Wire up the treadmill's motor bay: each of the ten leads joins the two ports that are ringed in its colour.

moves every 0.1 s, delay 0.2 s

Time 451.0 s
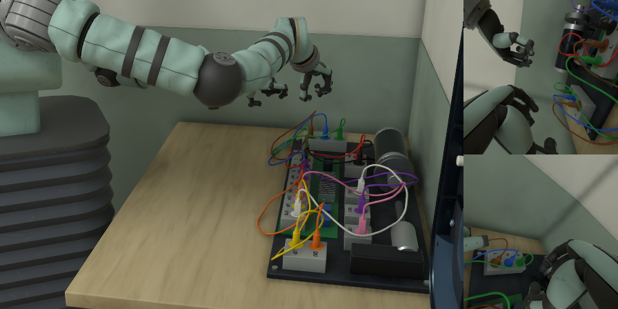C523 R551614601499599512577493563011t515523590i515556591m505537562e496576517 L526622618545574550411541519029t513489591i513432591m505464562e428612645

R504501494496482498500 L489490470507497487500e502499483
R503502495496482498500 L493494484505498491500e504497493
R502503496495482498500 L497497496
R501503498495482499500
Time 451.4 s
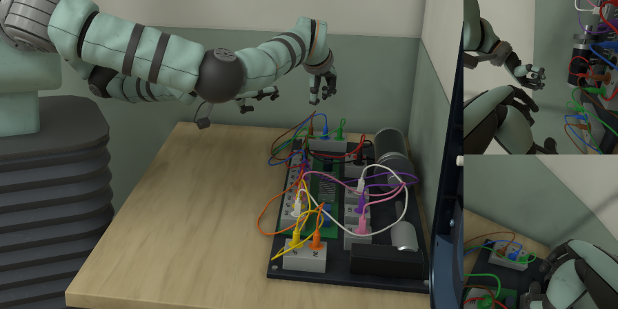C523 R554615597499600506558496581011t515523590i515556591m505537562e496574518 L521618603555560559419555520029t513489591i513432591m505464562e428613636

R500502500496484499500
R499501500498490499500
hold
hold
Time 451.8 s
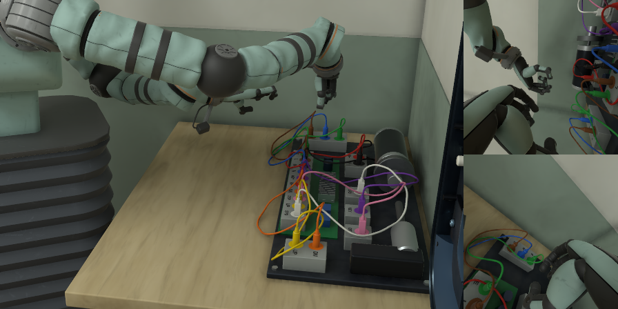C523 R555617596499600500536500593011t515523590i515556591m505537562e496574523 L521618602555559559419555520029t513489591i513432591m505464562e428613636

hold
hold
hold
R499499502 L499498502
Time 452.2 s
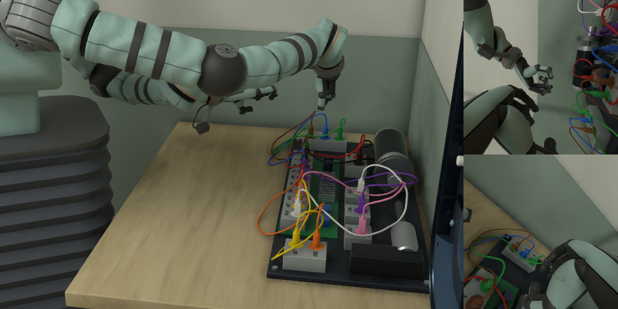C523 R555617595500600500535500594011t515523590i515556591m505537562e496574523 L521618602555559559419555520029t513489591i513432591m505464562e428613636

hold
hold
R498498500
hold
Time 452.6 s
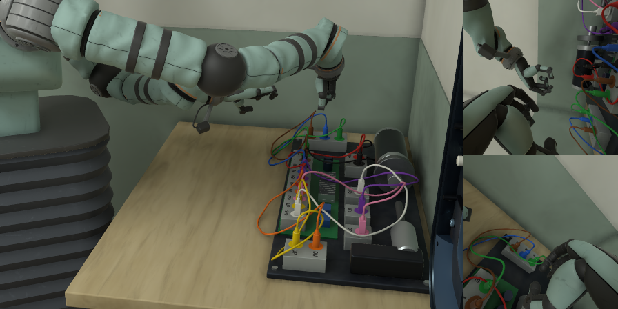C523 R555617596500600500535500594011t515523590i515556591m505537562e496574523 L521617603555559559419555520029t513489591i513432591m505464562e428613636

Rt500499501i499502502
Rt500494507i498508509
Rt500483514i498520514
Rt501474513i499526511
Rt498473506i500522504
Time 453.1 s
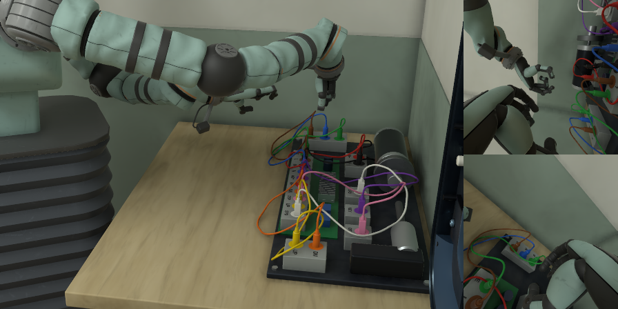C523 R555617596500600500535500594021t515517597i513565601m505537562e496574523 L521617603555559559419555520029t513489591i513432591m505464562e428613636

Ri501513499
hold
Ri500503499
hold
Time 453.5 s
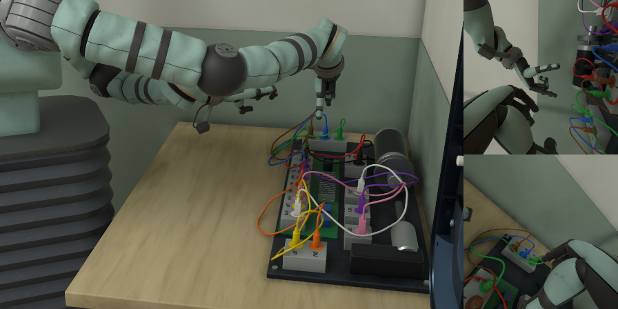C523 R555617596500600500535500594059t513491604i513588604m505537562e496574523 L521617603555559559419555520029t513489591i513432591m505464562e428613636

Rt500509501i500494501
Rt500515501i500489501
Rt500514501i500489501
Rt500511500i500488500
Rt500510500i500487500
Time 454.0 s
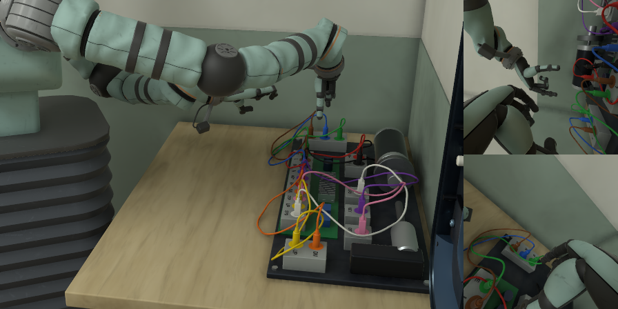C523 R555617596500600500535500594042t513503605i513579605m505537562e496574523 L521617603555559559419555520029t513489591i513432591m505464562e428613636

Rt500507500i500493501
Rt502524496i502477497m500500498
Rt500502500i500497500m500500501
Rt500514497i501485496m500500499
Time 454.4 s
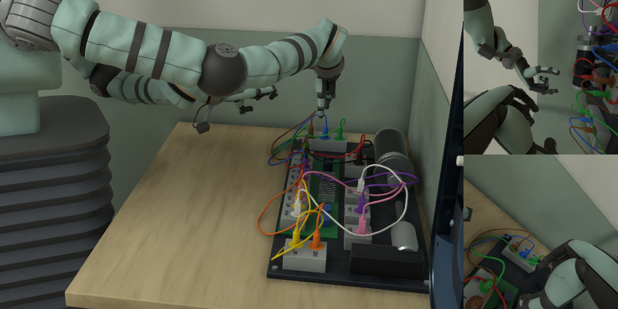C523 R555617596500600500535500594023t513515605i513565606m505537562e496574523 L521617603555559559419555520029t513489591i513432591m505464562e428613636

Rt499491501i499508501m500500501
hold
hold
hold
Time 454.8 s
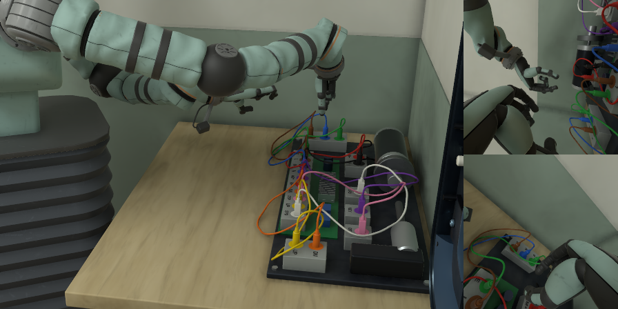C523 R555617596500600500535500594019t513517604i513562605m505537562e496574523 L521617603555559559419555520029t513489591i513432591m505464562e428613636

hold
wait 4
R498503500t500507500i500494500
R498507500t500512500i500489500
R498509501t501515497i501486497m500500499
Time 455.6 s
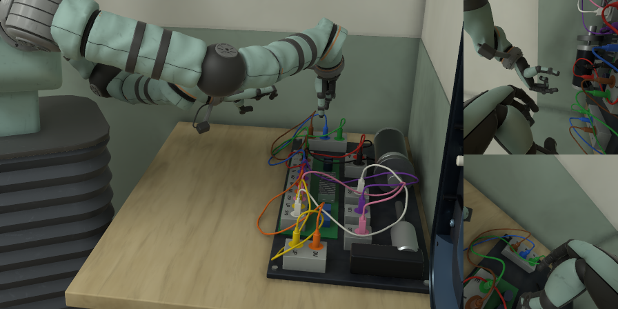C523 R555617596500600500535500594025t513513605i513565606m505537562e496574523 L521617603555559559419555520029t513489591i513432591m505464562e428613636

R497509501499500499500t500501500i500498500m500500501
R497509501t500502500i500498500
R497509501t501511497i502488496m500500499
R498509500t504532485i506468483m500500497
